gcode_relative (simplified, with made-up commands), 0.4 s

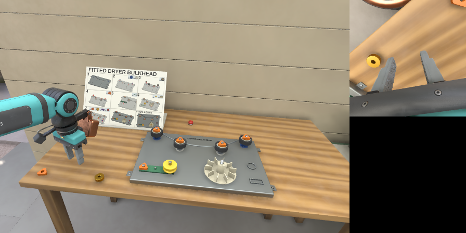R 392 11 75, 1 -1 -100, 4 100 -1, 44. Camera 29 -547 595, 78 36 -50, 44 -90 4

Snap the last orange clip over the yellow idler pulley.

G91 G1 X-41.8 Y75.0 Z-7.4 A-0.1 B0.1 C2.2 S44.0
